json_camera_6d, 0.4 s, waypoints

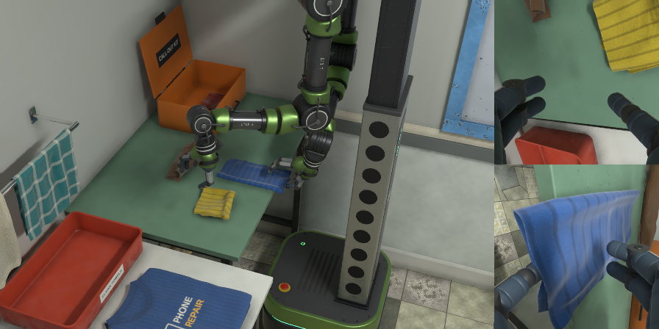R 110 47 2233, -75 31 58, -56 -76 -32, 57, tips 0 -36 145, 12 38 147, -12 37 147. L -171 38 2005, -37 52 77, 67 72 -16, 62, tips 0 40 146, 12 -39 147, -12 -39 147. Base. Camera 1401, 1 -80 -60
{"right": {"position": [0.110, 0.047, 2.233], "rotation": [-0.339, 0.566, -0.752, -0.563, -0.762, -0.320], "gripper": 0.057, "thumb": [0.000, -0.036, 0.145], "index": [0.012, 0.038, 0.147], "middle": [-0.012, 0.037, 0.147]}, "left": {"position": [-0.171, 0.038, 2.005], "rotation": [0.640, -0.461, 0.615, 0.674, 0.721, -0.161], "gripper": 0.062, "thumb": [0.000, 0.040, 0.146], "index": [0.012, -0.039, 0.147], "middle": [-0.012, -0.039, 0.147]}, "base": [0.000, 0.000, 0.000]}

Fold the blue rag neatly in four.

{"right": {"position": [0.115, 0.043, 2.226], "rotation": [-0.339, 0.568, -0.750, -0.571, -0.758, -0.315], "gripper": 0.041, "thumb": [0.000, -0.029, 0.145], "index": [0.012, 0.030, 0.146], "middle": [-0.012, 0.030, 0.146]}, "left": {"position": [-0.171, 0.038, 2.005], "rotation": [0.640, -0.460, 0.615, 0.674, 0.721, -0.162], "gripper": 0.062, "thumb": [0.000, 0.040, 0.146], "index": [0.012, -0.039, 0.147], "middle": [-0.012, -0.039, 0.147]}, "base": [0.000, 0.000, 0.000]}
